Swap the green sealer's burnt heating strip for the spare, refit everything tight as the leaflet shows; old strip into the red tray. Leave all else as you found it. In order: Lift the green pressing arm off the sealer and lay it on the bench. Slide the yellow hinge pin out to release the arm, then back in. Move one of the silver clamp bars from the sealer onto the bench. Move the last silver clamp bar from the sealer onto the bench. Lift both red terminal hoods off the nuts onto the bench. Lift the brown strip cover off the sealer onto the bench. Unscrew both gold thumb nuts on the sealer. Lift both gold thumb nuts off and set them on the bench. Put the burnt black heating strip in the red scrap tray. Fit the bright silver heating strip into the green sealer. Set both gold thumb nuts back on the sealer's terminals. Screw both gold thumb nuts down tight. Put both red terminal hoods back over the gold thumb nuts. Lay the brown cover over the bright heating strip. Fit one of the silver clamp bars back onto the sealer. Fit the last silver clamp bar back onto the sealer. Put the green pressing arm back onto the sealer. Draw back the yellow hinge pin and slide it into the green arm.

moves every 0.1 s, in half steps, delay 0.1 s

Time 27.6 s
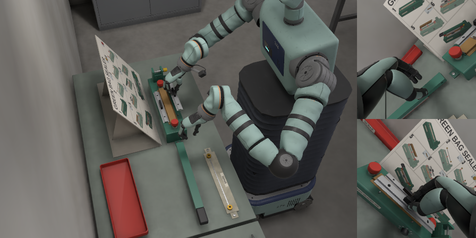C550 R489777523500600500404499471001t513532604i518546606m504546605e512773595 L504780469499600501596500528022t513477605i518443606m504443605e572756423

R495490602t502522490i498484492m500492496e480454620 L453504583
R496500610t502521491i498485493e507478618 L450506590
R496500610t502520492i497486494m499492496e531500607 L452506591
R496500608t503520492i495489495e543510600 L452504589
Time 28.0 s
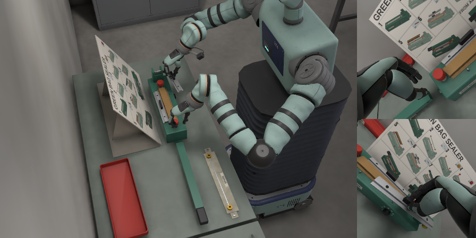C550 R487775545499600499404499471002t512530605i522543605m504547606e513767620 L493782487500600500596500528022t513477605i518443606m504443605e556758437

R496502608m500492496e554512596 L451506586
R496502608t504519493m500493497e563512589 L451508586
R496504608i498488495e570514582 L453506583
R497514604e578522569 L463512568
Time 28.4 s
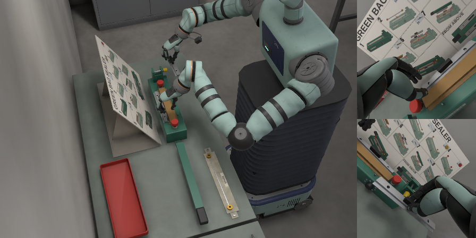C550 R486775566500600499404500471003t512530605i518545606m503546605e523769636 L483783504500600500596500528022t513477605i518443606m504443605e546758451

R496528596t504518493m501494497e584532551 L474520549
R497556568m501495497e586552521 L487528523
R501584538t503518493e581566494 L498532504
R502596514e573564481 L501520496
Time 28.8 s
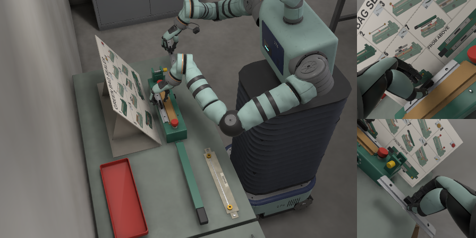C550 R485786588500600499404500471002t513531605i516546606m503545605e546781647 L476789516500600500596500528022t513478605i518443606m504443605e542759462

R502594502e561550478
R502574498
R504550497
R504524497
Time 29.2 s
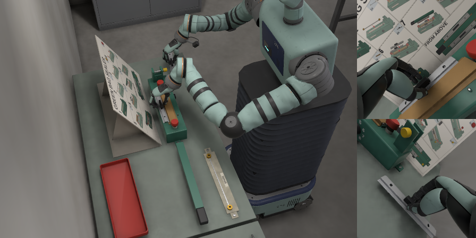C550 R485803589500600500404500471002t513531605i516546606m503545605e556788644 L476791516499600500596500528022t513478605i518443606m504443605e542760462

hold
R502498498
hold
hold
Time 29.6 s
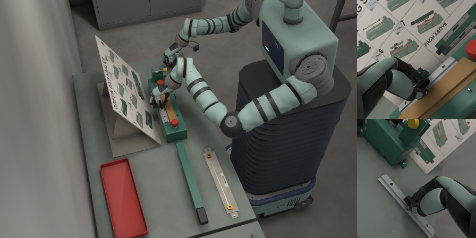C550 R485806589500600500404500471002t513531605i516546606m503545605e558789643 L476791516499600500596500528022t513478605i518443606m504443605e542760462

hold
Rt501518493 L504498499
R502494496 L504498497
hold
hold
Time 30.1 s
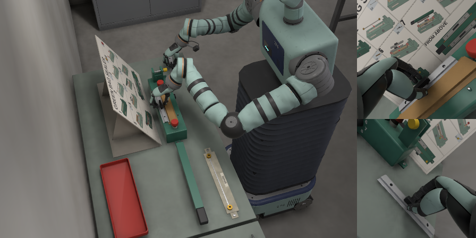C550 R485806588500600500404500472003t512531605i516546606m503546605e558789643 L476791515499600500596501528022t513478605i518443606m504443605e542760462

L502496498
hold
Rt501509497i500494498m500498499 Lt500495500i500507500m500504501
Rt501500500i500499500m500499500
Rt500499500i500501500m500501500 Lt500495500i500507499m500505500
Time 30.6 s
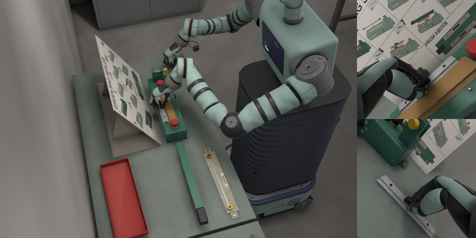C550 R485806588500600500404500471003t512530605i516547606m503546605e557789643 L476791515499600500596500528018t513476605i518446606m504445606e542760462

Rt500499500i500501500m500502500 Lt500495499i500508499m500506499
R502484498t500499500i500502500m500503500 Lt500495500m500506500
R502462498t500498500i500503500m500503500 Lt500495500i500504500m500505500
R501438492t500492499i500509499m500508500 Lt500501500i500499500m500505500
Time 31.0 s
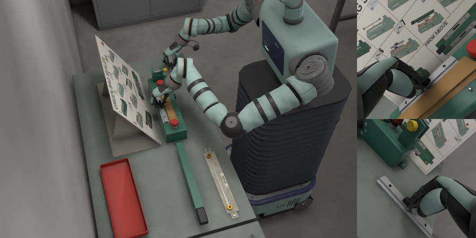C550 R485804588500600500404500471008t512528605i516549606m503549605e557789643 L476791515499600500596501528006t513471605i518453606m504451606e542760462

R500418484t500488499i500513499m500513500 Lt500498499i500503499m500501499
R498412469t500489500i501513499m500513500 Lt502479491i499516493m500507496
R496418455 Lt505462478i498527485m500513492
R496434451e423466474 Lt508454464i495533477m501518489
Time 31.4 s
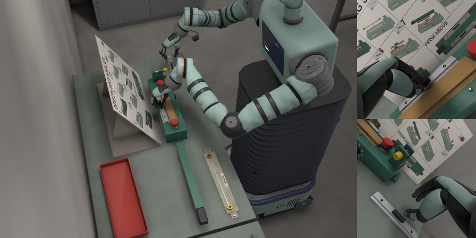C550 R484785582500600500404500472033t512516605i517562605m503562605e540780643 L476791515499600500596501528002t513469604i521455605m503454605e542760462

R499454460
R499472474 Li496533477
R502486488 Lt509456465
hold
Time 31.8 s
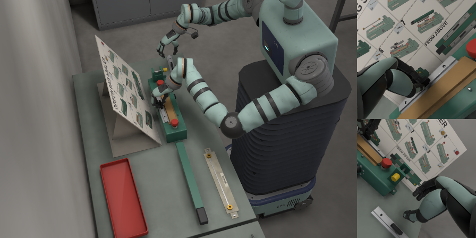C550 R483779576500600500404500472036t512515605i517564605m503564605e532776639 L476791515499600500596501528001t512468604i518454605m503454605e542760462

hold
R502496500 L504490499
L504480499
L502472498
L504470499
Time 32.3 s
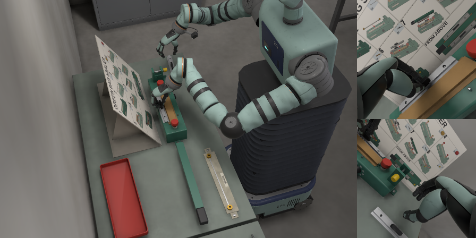C550 R483779576500600500404500472036t512515605i517564605m503564605e532776640 L476790515499600500596501528001t512468604i518454605m503454605e542760462

L504480499
L502488498
hold
hold
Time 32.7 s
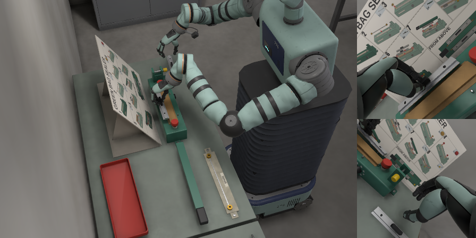C550 R483779576500600500404500471036t512515605i517564605m503564605e532776640 L476786515499600500596501528001t512468604i518454605m503454605e541758462

hold
L504472499t507460472i497531480m502515491
L510450499t506465478i497527484m502513493
L534452500t504471485i498522488m502510495
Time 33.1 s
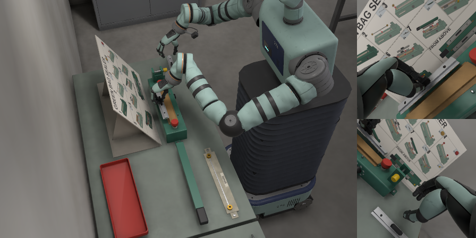C550 R483779576500600500404500471036t512515605i517564605m503564605e532776640 L476784515499600500596500528001t512468604i518454605m503454605e541757462

L560470504t504476489i498519491m502509496
L580498504t503478490i498518492m503508496
L592524504t503480491i498516492m501507496
L600536505t503481492i498515493m501507497
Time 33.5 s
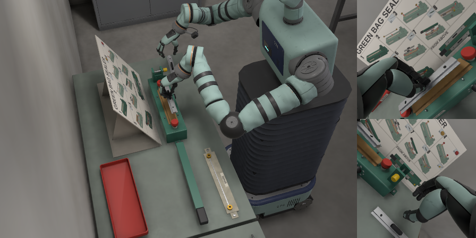C550 R483779576500600500404500471036t512515605i517564605m503564605e532776640 L487779516499600500596501528002t512469604i518454606m503453605e542757458

L602540505t503481493m500507497
L600544507t503481493i495512495
L594550506t504481493
L576566504t505481493i494510495
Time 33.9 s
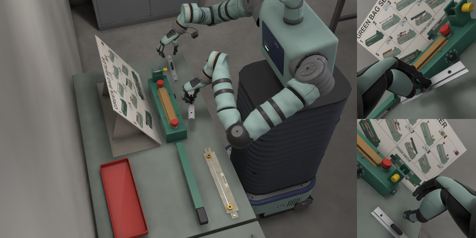C550 R483779576500600500404500471036t512515605i517564605m503564605e532776640 L511789517498600500596502528003t511470605i522457605m504452606e549765453

L554576503
L532566502i497510495
L514546500t505482493m501505497
L504522499i500511495
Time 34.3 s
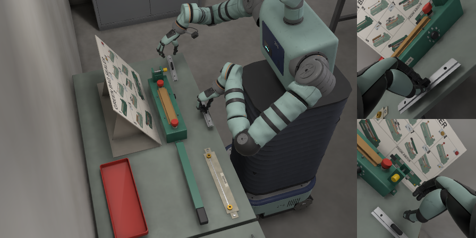C550 R483779576500600500404500471036t512515605i517564605m503564605e532776640 L520803518499600500596501528003t512470605i517455605m503454605e555773452

Li499512495
hold
hold
Lt502491498i498506498m500503499
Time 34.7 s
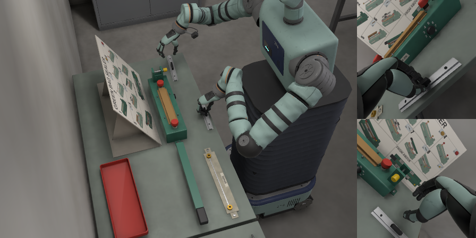C550 R483779576500600500404500471036t512515605i517564605m503564605e532776640 L521806518499600500596501528003t512470604i519455606m504453605e556774452

L502498500t499500500i499500500m500501500
Lt500501500i499499500m500499500
R502494498 L502494498t500501500i500498500m500498500
R502478496 L502474498t501502500m500497500
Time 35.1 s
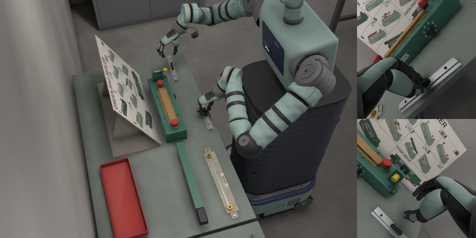C550 R483779576500600500404500471036t512515605i517564605m503564605e531776640 L521806518499600500596501528006t512472605i518453606m504452605e556774452

R501462492 L499452496t500502500i500497500m500497500
R495462473 L486440484t501508500i500490500m500492500
R490474452e455480462 L470434468t500512500i500485500m500487500
R485488431e453494440 L454444452m499488500
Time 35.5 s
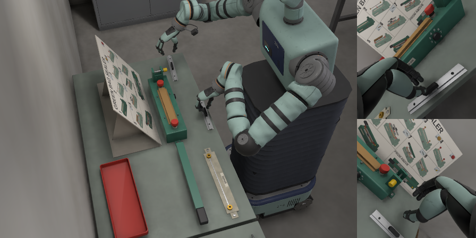C550 R483774574500600500404500471036t512515605i517564605m503564605e526770639 L519798517499600500596501528013t512474605i518450606m504448605e554771451

R480498417e455502428 L441454442
R481500413e460504420 L434458437
R481504415e470506420 L434460437
R483516425 L437462439t501501500
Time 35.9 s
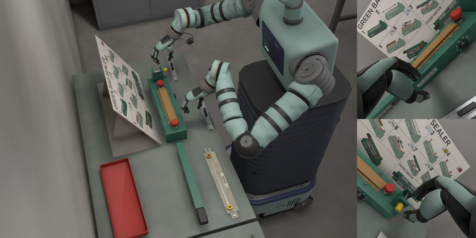C550 R478773557500600500404500472036t512515605i517564605m503564605e516769624 L506787505500600500596500528035t512484605i518437606m503437605e554763443

R490532440 L443468444
R494550467 L453494456
R500560488 L466522467
R502552498 L482534482
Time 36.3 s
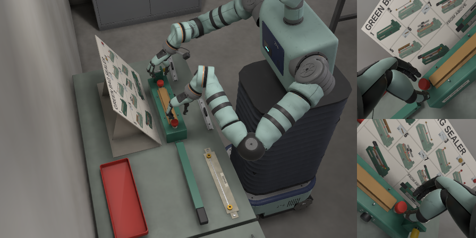C550 R475781544500600500404500472036t512515605i517564605m503564605e515773613 L493783493500600501596500528036t513485605i518437606m503436605e555760439

R502536500 L497532496
R502516500 L502520500
R504502501
hold
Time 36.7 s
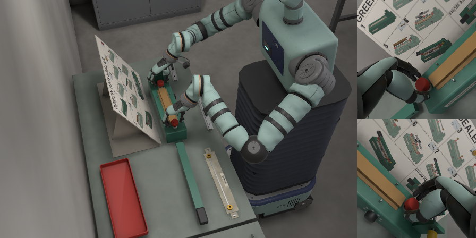C550 R475789544500600500404500471036t512515605i517564605m503564605e519778614 L490790490499600500596500528036t513485605i518437606m503436605e558763439

hold
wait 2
R502498502 L502496502
hold
hold
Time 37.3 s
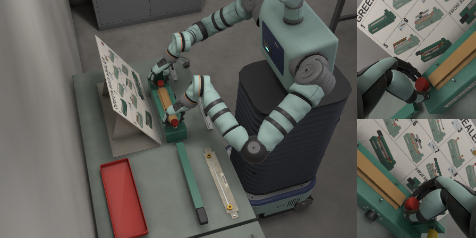C550 R475790544500600500404500471036t512515605i517564605m503564605e519778615 L490790490499600500596501528036t513485605i518437606m503436605e558763439

hold
Rt500507500i501496500m500495500 Lt500494500i499507500m500505500
L504498502
Rt500507500i500496500m500495500 Lt500494500i500508500m500505500
Rt500506500i500496500m500495500 Lt500494500i500508500m500505500
Rt500501500i500496500m500495500 Lt500499499i500503499m500505500
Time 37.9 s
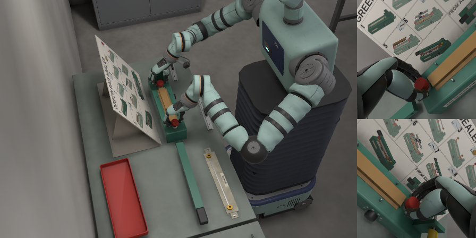C550 R475790544500600500404500471025t512521605i518560605m503559605e519778615 L490790491499600500596501528026t513480605i518443606m503442605e558763439

Ri500496500m500500499 Lm500505500
Rt501505498i500499499m501499499 Lm500506500
Rt501511497i500498499m501498499 Lt500494499i500507499m500501499
Lt501489498i500510498
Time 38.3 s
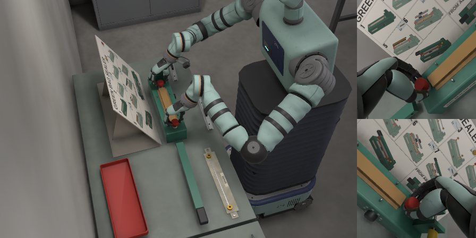C550 R475790544500600500404500471024t512521605i518558605m503558605e519778615 L490790491499600500596501528024t513481604i518444606m503446606e558763439

Rt501509498 Lm500501498
Rt501508498i499496499m500497499
R502492500 L502494500t501493499i499508498
R502474500 L504478501m500502500
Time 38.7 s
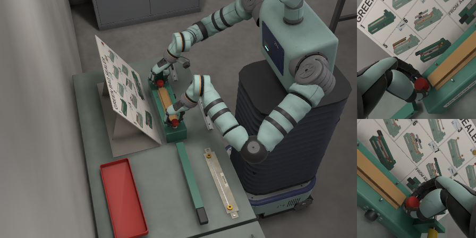C550 R475790544500600500404500471023t513523604i518558605m504558605e519778615 L490790491499600500596501528022t513480604i519444606m503445605e558763439

R506454503 L506462501
R517436512 L516464498
R533430526 L529476494
R553454543 L541492493
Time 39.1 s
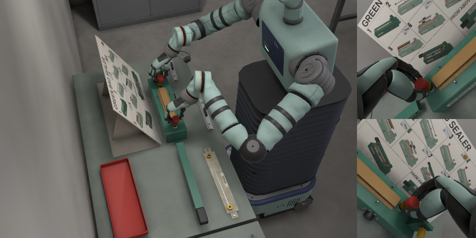C550 R476781545500600500404500471023t513523604i517558605m504558605e516774614 L492784490499600500596500528023t512480605i518445606m503445605e557761438

R567484557 L551506493e524514483
R574504564e529502568 L557522493e535524482
R573514562e542508566 L560532492t501491498
R562526550e552520553 L558534491t501492498i499507498
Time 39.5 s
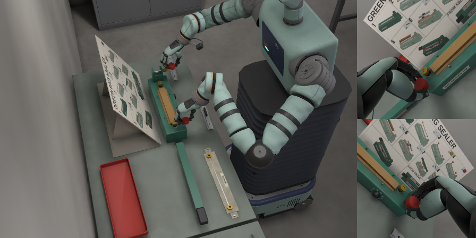C550 R491777558499600499404499471023t513523604i517558605m504558605e522773630 L504787489499600500596501528022t512480605i518445606m503445605e565765432

R548536536e561546528 L554534491
R529528524e568582476 L543526493t501493499
R511512509e545564461 L523512495
Re514522482
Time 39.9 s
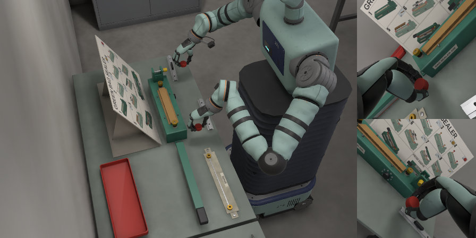C550 R500783565500600499404500471023t513523604i517558605m504558605e534785629 L514794487499600500596501528023t512481605i518445606m503446605e572768429

hold
Rt500507499i500496500
R504504502e509512493 L508500501
R507520505e536532487 L518508498
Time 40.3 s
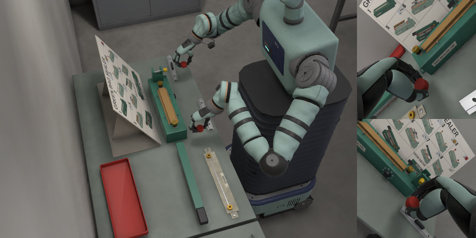C550 R499783565500600500404500471023t513523604i518559605m504558605e535787628 L514794487499600500596501528023t512481605i518445606m503446605e573768429

R511540507e558542491 L527520495
R515560508e569534509 L531530496498498498500
R513574508e569520527 L531536498
R509574507e556506531 L525540497
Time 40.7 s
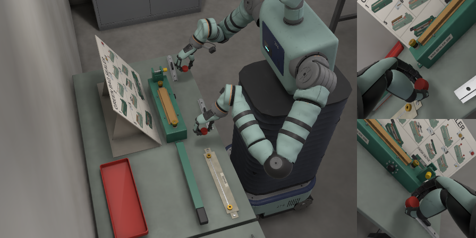C550 R502795567500600500404500472023t513523605i518558605m504558605e550794630 L520800486500600500596500529023t512481605i518445606m503446605e578771428

R505566505e541500527 L518538498
R502550502500502500500e524498519 L510532499
R502530500e513498510 L504522499
R502512500500500500500 L502510500
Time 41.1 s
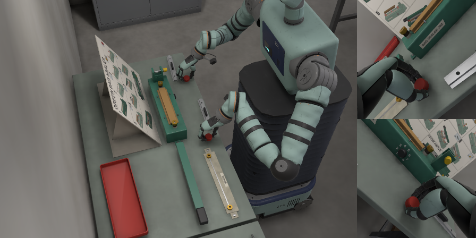C550 R502808568500600500404500472023t513523605i518558605m504558605e556794635 L523808485500600499596500529023t512481605i518445606m503446605e583774428

R502500500 L502500500
hold
hold
Rt500504499i500498499m500498499 Lt501495499i500504499m500500499
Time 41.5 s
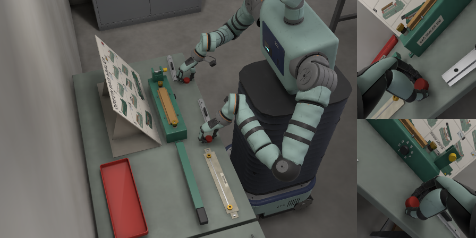C550 R502809568500600500404500472023t513523605i518558605m504558605e556794635 L523809485500600500596500529023t512481605i518445606m503446605e583774428

Rt500501500i500499500m500499500 Lt500499500i500501500m500501500
Rt500499500i500501500m500501500 Lt500501500i500499500m500499500
R502494500t500499500i500502500m500502500 L502494500t500502500i500498500m500498500
R502476500t500498500i500502500m500503500 L502474500t500502500i500498500m500497500
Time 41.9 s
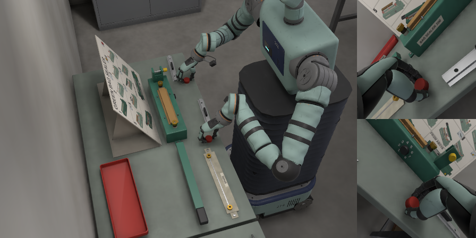C550 R502809568500600500404500472024t513522605i518559605m503558605e556794635 L523809485500600500596500529024t512482605i518444606m503445605e583774428

R500456502t500497500i500503500m500503500 L500450502t500503500i500497500m500497500
R491434505t500495500i500503500m500503500 L493432507t500505499i500492499m500493500
R481420510i500501500m500501500 L482426516t500502499i500494499
R463420517t500498500 L461442533t501500500
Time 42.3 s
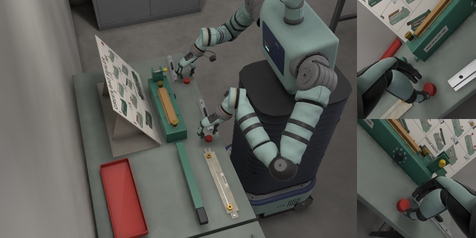C550 R501798568500600500404500472032t512518605i518562605m503562605e549793631 L521798486500600500596500529034t512486605i518439606m503440605e576770429

R448428526 L441462549
R442440529 L430472559
R444450529 L425476563t500499500
R457460523 L423478565
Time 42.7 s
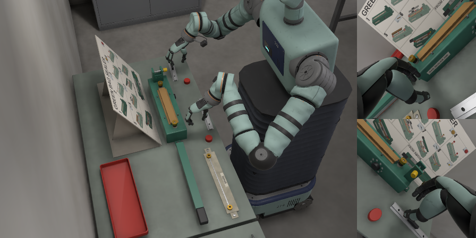C550 R491785573500600500404500472033t512517605i518562605m503562605e539788631 L510790495501600499596499529036t513485605i518436605m503437605e562768438

R474472515 L423478563
R489484509 L426480561
L430486558
R502496498 L443506547
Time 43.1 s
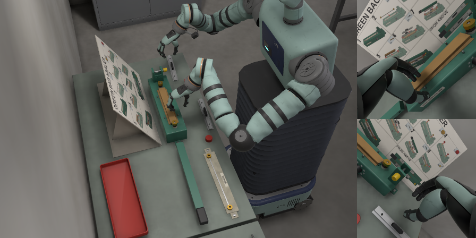C550 R483779577500600500404500472033t512517605i518562605m503562605e533783633 L490786511501600499596499529035t513485605i518436605m503437605e546763457

L459530535
L478540517
L494536503
L502522498
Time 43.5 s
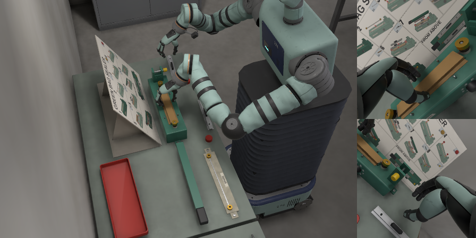C550 R483779577500600500404500472033t512517605i518562605m503562605e533783633 L482792518501600499596499529035t513485605i518436605m503437605e544764463

hold
hold
Li500501500
hold
hold
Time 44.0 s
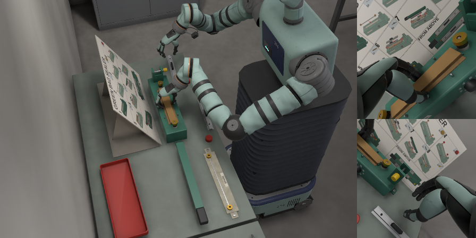C550 R483779577500600500404500472033t512517605i518562605m503562605e533783633 L482794518500600500596500529035t513485604i518437605m503437605e545765463

hold
R502496496
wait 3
Lt500495500i500505500m500505500
hold
Lt500495500
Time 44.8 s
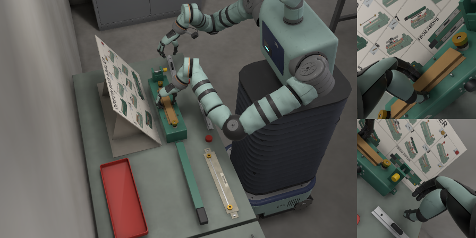C550 R483779576500600500404500472033t512517605i518562605m503562605e533783632 L482794518500600500596500529032t513483605i518439605m503439605e545765463

Lt500495500i500505500m500499500
Lt500495500
L504500499t500495500i500505500
Lt500497499i500502499m500502499
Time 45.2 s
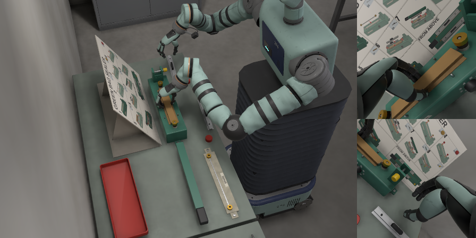C550 R483779576500600500404500472033t512517605i518562605m503562605e533783632 L482794518500600500596500529027t513480605i518442605m503439605e545765463

Lt501493498i499505498m500504499
Lt501490497i499507498m500505499
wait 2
L502498498
L502488498
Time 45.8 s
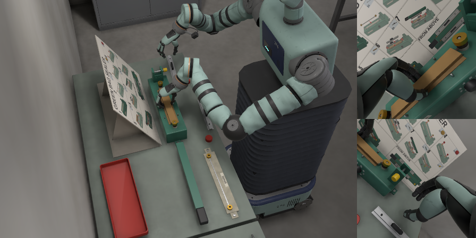C550 R483779576500600500404500472033t512517605i518562605m503562605e533783632 L482794518500600500596500529026t512480604i518442605m503439605e545765463

L504474499
L504460499
L512454502
L533458508
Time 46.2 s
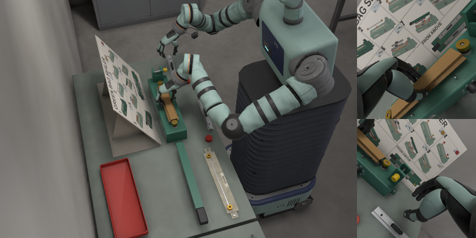C550 R483779576500600500404500472033t512517605i518562605m503562605e533783633 L483788518500600500596500529026t512480604i517442605m503439605e544763463

L556466515e500498498
L572496521e508512497
L578528522
R502498498 L570554519
